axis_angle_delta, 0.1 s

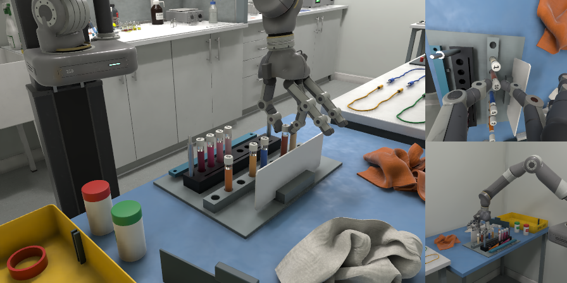R 624 325 117, 14 3 -99, 97 18 14, 15, tips 0 -20 176, 30 124 157, 0 18 178, -30 124 157. Camera 1157 -250 435, -75 51 -42, 57 82 -2

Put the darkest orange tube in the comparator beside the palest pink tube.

position: -0.3 -0.1 2.2; gripper: 0.0; thumb: 0.0 1.0 -0.4; index: 0.0 -0.6 0.5; middle: 0.0 -1.5 -0.6; ring: 0.0 -0.6 0.5
